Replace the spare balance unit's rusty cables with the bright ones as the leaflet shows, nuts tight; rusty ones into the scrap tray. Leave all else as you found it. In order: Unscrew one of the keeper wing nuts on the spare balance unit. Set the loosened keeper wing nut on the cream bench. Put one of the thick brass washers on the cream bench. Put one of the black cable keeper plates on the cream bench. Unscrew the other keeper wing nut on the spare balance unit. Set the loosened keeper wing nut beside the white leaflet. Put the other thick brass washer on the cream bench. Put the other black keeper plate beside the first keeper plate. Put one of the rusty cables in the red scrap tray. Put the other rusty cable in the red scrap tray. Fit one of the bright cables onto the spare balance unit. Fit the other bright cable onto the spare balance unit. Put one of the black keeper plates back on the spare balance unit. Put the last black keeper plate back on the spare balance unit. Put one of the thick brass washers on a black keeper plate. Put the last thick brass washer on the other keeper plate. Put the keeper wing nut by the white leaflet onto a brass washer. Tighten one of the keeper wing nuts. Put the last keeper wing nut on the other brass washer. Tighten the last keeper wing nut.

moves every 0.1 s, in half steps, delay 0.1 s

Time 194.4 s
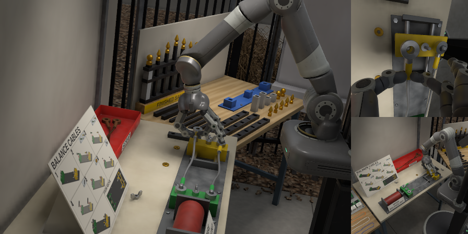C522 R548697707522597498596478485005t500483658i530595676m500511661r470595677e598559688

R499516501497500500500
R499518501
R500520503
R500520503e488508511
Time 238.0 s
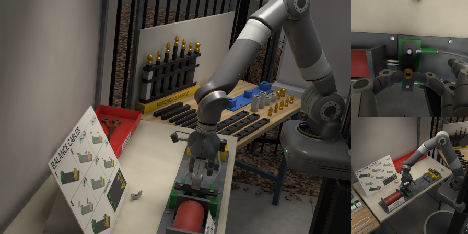C522 R546698621499600499516501599015t500477659i530595676m500516661r470595676e598560669

R500510500
R500510500
R501508501
R500506500
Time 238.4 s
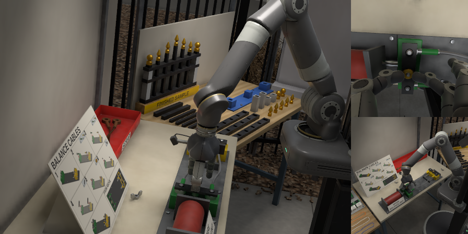C522 R546700621499600499515501599015t500477659i530595676m500516661r470595676e597561669

hold
R499502501
hold
hold
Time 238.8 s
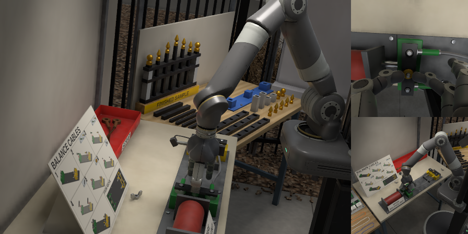C522 R546702621499600499515501599015t500477659i530595676m500516661r470595676e596561669

hold
Rt500506497m500490496
Rt500501500m500499500
Rt500498500m500501500
Rt500497500m500503500
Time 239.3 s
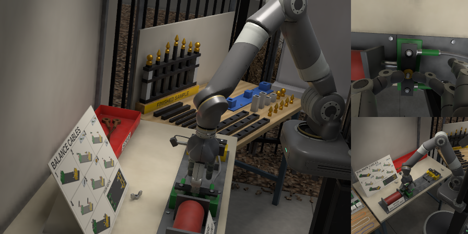C522 R546702622499600499515501599015t500477659i530595676m500515661r470595676e596561669

Rt500495500m500505500
Rt500490500i500512494m500512500r500512494
Rt500493499i500520489m500512499r500517491
Rm500509499r500517490
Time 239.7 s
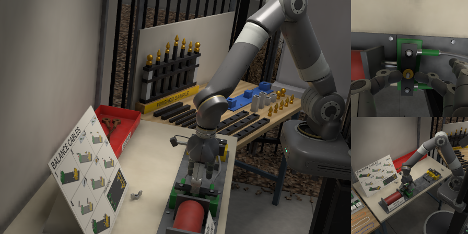C522 R546702622499600499515501599029t500471659i530600673m500523661r470601673e596561669

Rt500499499i500515490r500516489
Ri500512491m500501500r500513490
Ri500510492r500510492
Rr500506495
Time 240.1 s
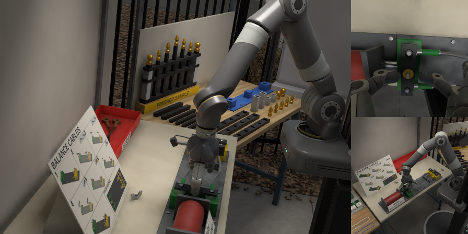C522 R546702622499600499515501599037t500468658i530620661m500529660r470620661e596561669

hold
hold
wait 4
R500488500
R500468500
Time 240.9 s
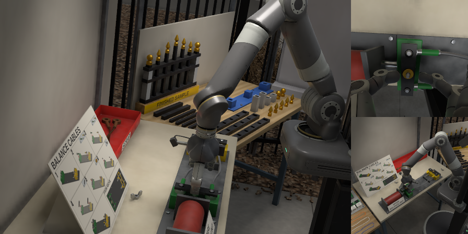C522 R546702621499600499515501599037t500468658i530624657m500529660r470624657e596561669

R483464504500498500500e508492515
R452480509503492500500e478510513
R419506513504488498500
R395530516504486498500
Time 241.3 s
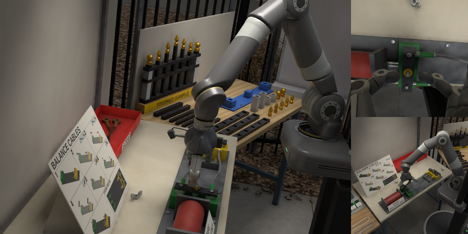C522 R541695622499600500513500599037t500468658i530624657m500529660r470624657e596560671

R386544520504484498500
R388546521503482500500
R398540519503484503500
R414534515503488503500
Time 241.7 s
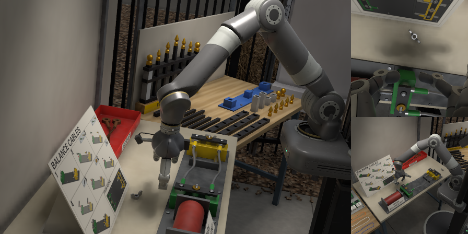C522 R516704626501600503500497600037t500468658i530624657m500529660r470624657e579574670

R435526510501492501500e460548500
R456518507501494501500e473534503
R473508506
R490502502500498503500
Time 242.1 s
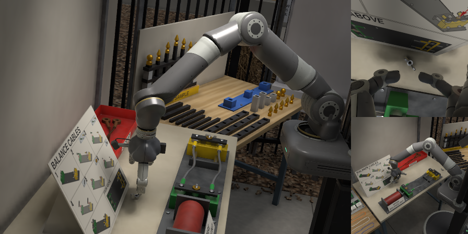C522 R502710628501600505493495600037t500468658i530624657m500529660r470624657e570585669

hold
R500500500
hold
R500506500t500505500m500495500
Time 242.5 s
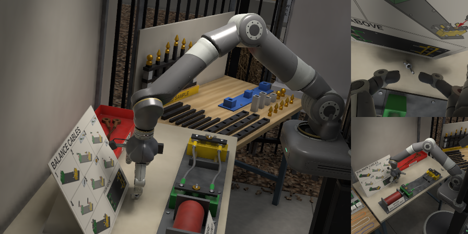C522 R500710629500600505492495600037t500468658i530624657m500529660r470624657e569586669

R501518501
R500528503t500505500m500495500
R500536503500502500500t500503500m500495500
R500534500t500503500m500495500
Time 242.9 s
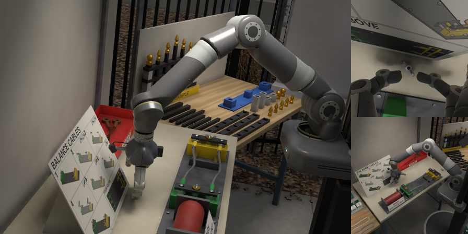C522 R500714629500600505492495600029t500473658i530624657m500525660r470624657e568588669

R500528500m500495500
R500520500t500503500m500495500
R500510500t500504500m500495500
R500502500t500504500m500495500
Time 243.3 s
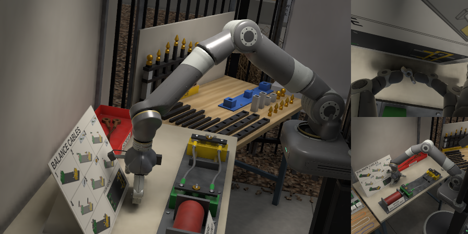C522 R500721629500600505493495600021t500475658i530624657m500519660r470624657e566591668

Rt500504500m500495500
Rt500504500m500495500
Rt500504500m500495500
Rt500502498m500497498
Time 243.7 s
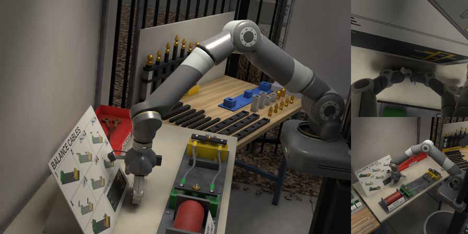C522 R500721629500600505493495600012t500479659i530624657m500514661r470624657e566591668

R500500500i500496503m500495496r500496504
R500498500t500504497i500494505m500493496r500494505
Rm500494498r500493506
R500498500i500496504m500494498r500496503
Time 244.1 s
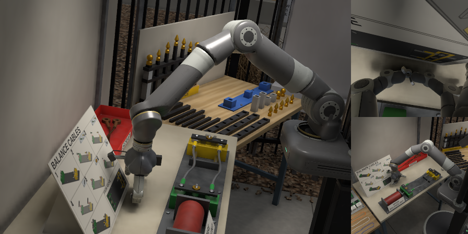C522 R500720629500600505493495600010t500479658i530621660m500513660r470622660e566591668

R500498500t500505498i500495504m500493497r500495503
R500496500i500493505m500492496r500495503
Rt500506498i500495503r500493505
R500496500t500507497i500495504m500491495r500495504
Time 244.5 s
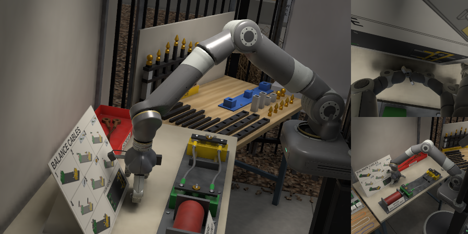C522 R500720629500600505493495600010t500480658i530615665m500513660r470614665e566591668

R500492500i500495503m500490495r500495504
R500486500t500507496i500494504m500489494r500495503
R501482501
R501480501t500508496i500495503m500487493r500496502
